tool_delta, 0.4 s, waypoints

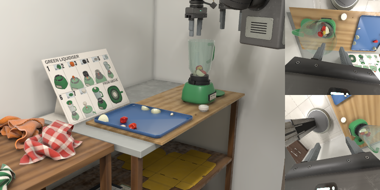R 372 129 1558, 0 100 0, -64 0 76, 82. L 251 178 1760, -1 100 0, -71 0 -70, 46. Camera 534, 0 26 96, 100 -1 0

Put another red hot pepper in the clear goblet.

R501501500500500500500 L496643559500500535500
